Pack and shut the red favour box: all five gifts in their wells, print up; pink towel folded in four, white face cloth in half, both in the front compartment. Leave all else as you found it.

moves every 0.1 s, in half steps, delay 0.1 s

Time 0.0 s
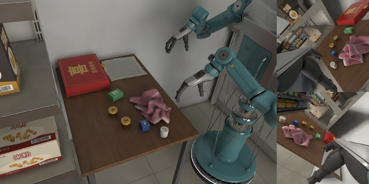C539 R561646529500600500403500475096t515488623i521606624m504606625e610641588 L561651433500600500597500525096t515512623i521394624m504394625e626626382

hold
R488508506500502506500 L506508494500506500500
R471522519498506514500 L511520482500514500500
R453538530497508520500 L519532471500522500500
R439548538497510528500 L527542463500528500500
R437554544497512532500 L529546457500532500500
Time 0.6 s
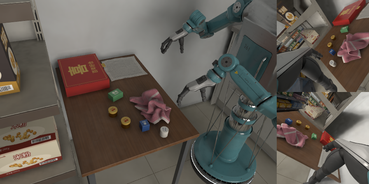C539 R555651532492600499403492478096t515488623i521606624m504606625e616642592 L563655430500600500599500516096t515512623i521394624m504394625e631626378

R442554548497514534500 L530548455500534500500
R456556552495514534500 L531548457500534500500
R476558557495514534500 L529548459500534500500
R496558562497514534500 L525544461500530500500
R508558566497514534500 L523536467500524500500
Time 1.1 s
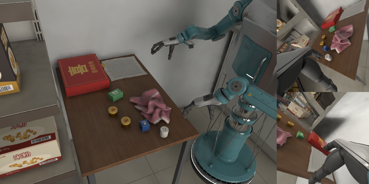C539 R541666547460592498409460492096t515488623i521606624m504606625e636646594 L572669418500600499598500483096t515512623i521394624m504394625e649625366

R514554560497512530500 L515524477502516500500
R514544550497510526500
R507530532499508516500
R502514514
hold
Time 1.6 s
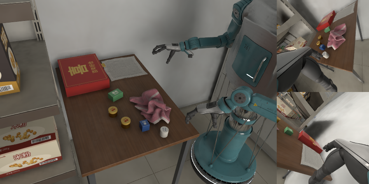C539 R542677559442581500419442501096t515488623i521606624m504606625e658652585 L574673414500600500596500473096t515512623i521394624m504394625e656622362

R500498500500500502500
hold
R500500500500500500500
hold
R500498498e496502508 L500498500e496500496
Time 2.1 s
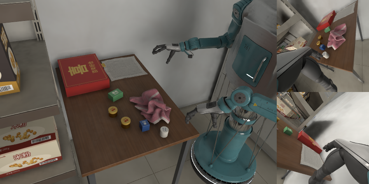C539 R542677559441581501419441501096t515488623i521606624m504606625e659653584 L574673414500600500596500473096t515512623i521394624m504394625e655622362

Re494508512 Le494506494
Re494516514 Le494514492
Re494518514 L500500500e494520492
R498500500e494518514 L500500500e494518494
Re494512510 L500500500e494514496
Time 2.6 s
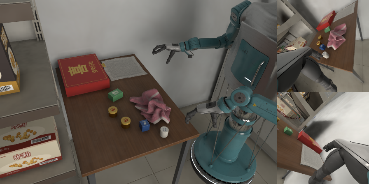C539 R542677559441581500419441501096t515488623i521606624m504606625e658655587 L574673414500600500596500473096t515512623i521394624m504394625e654625361

R500500500
hold
hold
hold
hold
hold
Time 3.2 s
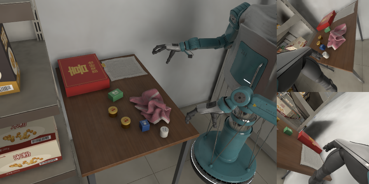C539 R542677559441581500419441501096t515488623i521606624m504606625e657657588 L574673414500600500596500473096t515512623i521394624m504394625e654627360

B501499500
B507496502
B517491506
B527485509
B535479511
R498502502 B542475513
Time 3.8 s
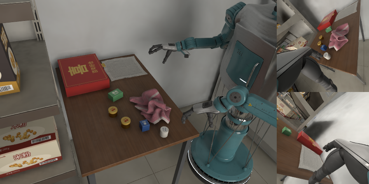C539 R534677559441581500419441499096t515488623i521606624m504606625e648657589 L568673414499600500597501475096t515512623i521394624m504394625e648627362

B549472515
B553470517
B556469518
B557469518
B556469518
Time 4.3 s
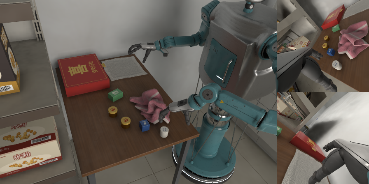C539 R500677559441581496419441495096t515488623i521606624m504606625e612657596 L542673416500600500598500481096t515512623i521394624m504394625e626627369

B553470517
B548472515
B542476513
B536480511
B528484509
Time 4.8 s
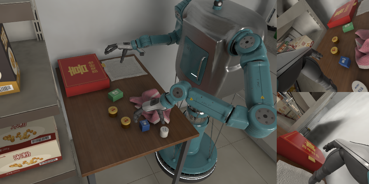C539 R464677556442581492420441490096t515488623i521606624m504606625e574657599 L515673416500600500599500487096t515512623i521394624m504394625e602627374

B518489506
B508495503
hold
hold
hold
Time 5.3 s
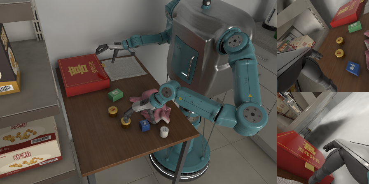C539 R453677554442581491420441488096t515488623i521606624m504606625e562657600 L507673415500600500599500489096t515512623i521394624m504394625e594627375

hold
hold
hold
R500508502t500504501i500497501m500496500
R501516504t500509501i500491501m500490500
R501518504t500511501i500489501m500488500
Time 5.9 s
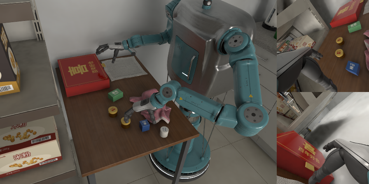C539 R453678554442581491420441488096t515489623i521605624m504606625e563657600 L507673415500600500599500489096t515512623i521394624m504394625e595627375

R502516502t500512500i500488500m500488500
R502512502t500512500i500489500m500488500
Rt500512500i500489500m500488500
R500500500t500514500i500488500m500488500
Rt500513500i500489500m500488500
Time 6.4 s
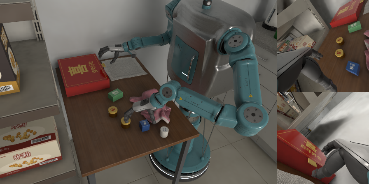C539 R454681555442581491420441488065t515507624i521587626m504587625e564658599 L507673415500600500599500489096t515512623i521394624m504394625e594627375

Rt500506500m500493500
Rt500506499i500496499m500498499
Rt500498500i500499500m500499500
Rt500503500i500496500m500496500
Rt500504500i500496500m500498500
R498506500t501517497i500489498m500495499
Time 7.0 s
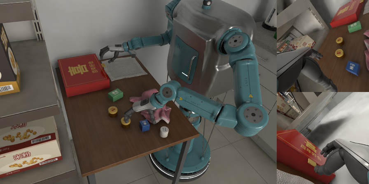C539 R454681555442581491420441488043t515518624i521575625m504576625e564658599 L507673415500600500599500489096t515512623i521394624m504394625e594627375

R491526495t500501500i500499500m500499500
R483544490t500508498i500494499m500495499
R472542484t499493502i500505501m500500501
R464524483t500495501
R464500485
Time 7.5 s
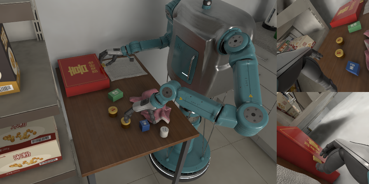C539 R450688553442581491420441488027t515527623i521568625m504571624e562661594 L507673415500600500599500489096t515512623i521394624m504394625e594627375

R469476488
R477446491
R483420492
R479406489e445474534
R471400486e432472530
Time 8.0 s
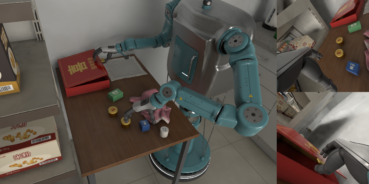C539 R443679550442581491420441488037t515520624i521573625m504572626e552660596 L507673415500600500599500489096t515512623i521394624m504394625e594627375

R464400483e421474519
R458402483t500501500e414474508
R452404480e409472499
R446408477e407468489
R441416475e406468478
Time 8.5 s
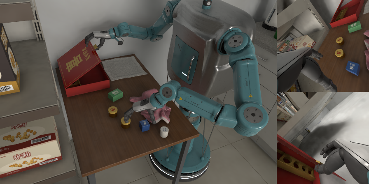C539 R433653546442581491420441488037t515521624i521573625m504572626e531653600 L507673415500600500599500489096t515512623i521394624m504394625e594627375

R433420472e407468466
R427428469e411468457
R422432466e416466447
R418442464e423466440
R412448461
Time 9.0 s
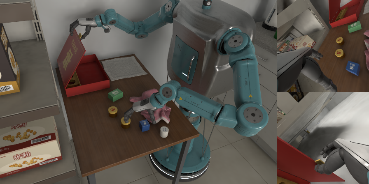C539 R415633538442581492420442488037t515521624i521573625m504572626e507645590 L507673415500600500599500489096t515512623i521394624m504394625e594627375

R408458460
R406468458
R410478461
R416486463
R424494466
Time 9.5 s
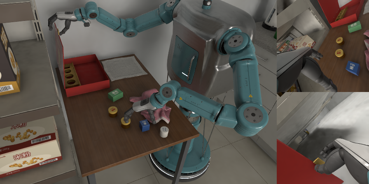C539 R391622527443581492420442488037t515521624i521573625m504572626e490634571 L507673415500600500599500489096t515512623i521394624m504394625e594627375

R435500470
R458502481
R487498494
R525492511
R546490520
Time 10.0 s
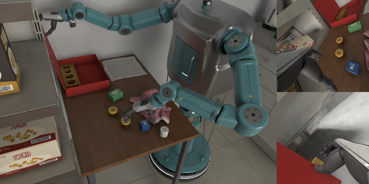C539 R378621521442581491420441488036t515521624i521573625m504572626e484625560 L507673415500600500599500489096t515512623i521394624m504394625e594627375

R536494515
hold
hold
hold
R502502498m500501500
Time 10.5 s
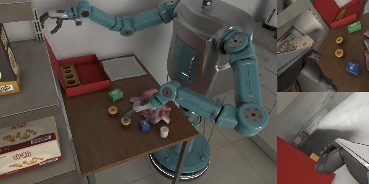C539 R384620524442581491420441488036t515521624i521573625m504572626e486629565 L507673415500600500599500489096t515512623i521394624m504394625e594627375

R518514486500498496500t500494500i500506500m500506500
R538530468503496490500t500488500i500511500m500512500
R556542453504496486500t500486500i500513500m500514500
R567548446504494486500e517530496
R572552442504494484500i500505500e517530494
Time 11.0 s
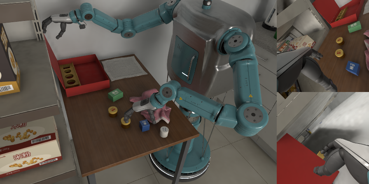C539 R392625518447584492417446485056t515512625i521582625m504583626e488633565 L507673415500600500599500489096t515512623i521394624m504394625e594627375

R574554443504494482500
R574556439504494482500
R572554438504492482500
R572554440504492482500
R572554440506494485500
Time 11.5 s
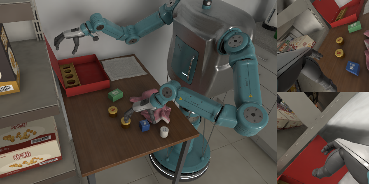C539 R411640503460591492411459478066t515507624i521587625m504587626e493642561 L507673415500600500599500489096t515512623i521394624m504394625e594627375

R574554441506494485500
R574554441504494482500
R572554440504492482500
R572556440504492482500e518518470
R572556440504494482500
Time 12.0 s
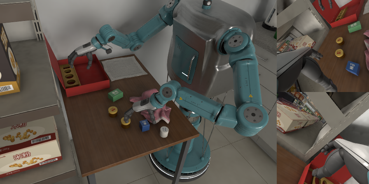C539 R431654487474596494408474471066t515507624i521587625m504587626e499649553 L507673415500600500599500489096t515512623i521394624m504394625e594627375

R572554440504494484500
R574554439504492484500
R574554439504492482500e507504473
R572554440504494482500e492490483
R569556444506494485500e501494476
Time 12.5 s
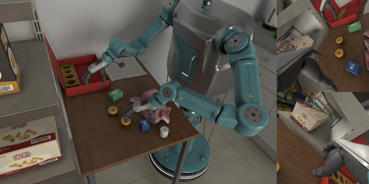C539 R452669471489599497407489464066t515507624i521587625m504587626e504653545 L507673415500600500599500489096t515512623i521394624m504394625e594627375

R572558442504494486500e521510464
R572556442501496490500e531518460
R560550451501498494500
R547540463
R527524479
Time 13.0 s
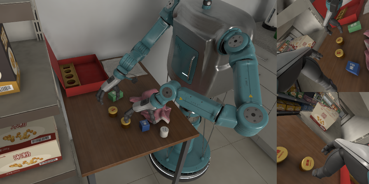C539 R470684457499600500408500461066t515507624i521587625m504587626e508655536 L507673415500600500599500489096t515512623i521394624m504394625e594627375

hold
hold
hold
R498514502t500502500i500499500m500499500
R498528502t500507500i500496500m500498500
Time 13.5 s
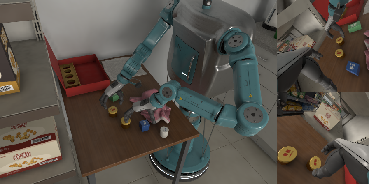C539 R474687454500600500408500461066t515507624i521587625m504587626e511656534 L507673415500600500599500489096t515512623i521394624m504394625e594627375

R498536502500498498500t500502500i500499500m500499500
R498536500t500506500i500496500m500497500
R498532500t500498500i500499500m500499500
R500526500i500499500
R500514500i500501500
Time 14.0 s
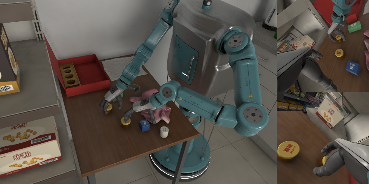C539 R473696454501600500408501460058t515511625i521584625m504585626e512657535 L507673415500600500599500489096t515512623i521394624m504394625e594627375

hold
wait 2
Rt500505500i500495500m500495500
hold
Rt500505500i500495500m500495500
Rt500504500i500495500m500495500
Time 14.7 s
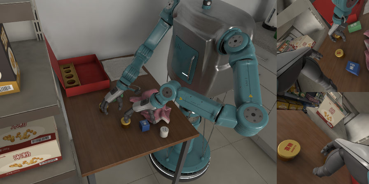C539 R473697454500600500408500460054t515512625i521581625m504582626e513658536 L507673415500600500599500489096t515512623i521394624m504394625e594627375

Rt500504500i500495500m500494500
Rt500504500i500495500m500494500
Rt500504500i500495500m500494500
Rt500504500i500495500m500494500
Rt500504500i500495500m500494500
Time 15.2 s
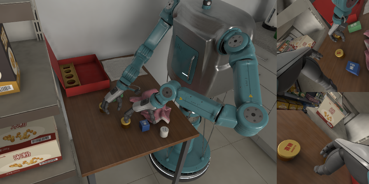C539 R473697455500600500408500460041t515518625i521574625m504574626e513658536 L507673415500600500599500489096t515512623i521394624m504394625e594627375

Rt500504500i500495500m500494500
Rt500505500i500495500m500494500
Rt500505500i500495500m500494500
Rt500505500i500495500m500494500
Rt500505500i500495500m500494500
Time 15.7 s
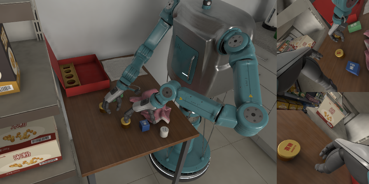C539 R473697454500600500408500460027t515524625i521566626m504564626e513658536 L507673415500600500599500489096t515512623i521394624m504394625e594627375

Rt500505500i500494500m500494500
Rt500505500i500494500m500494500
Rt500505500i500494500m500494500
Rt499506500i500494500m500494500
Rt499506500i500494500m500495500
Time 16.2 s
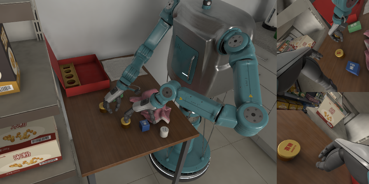C539 R473697454500600500408500460011t516531625i521558626m504555626e513658536 L507673415500600500599500489096t515512623i521394624m504394625e594627375

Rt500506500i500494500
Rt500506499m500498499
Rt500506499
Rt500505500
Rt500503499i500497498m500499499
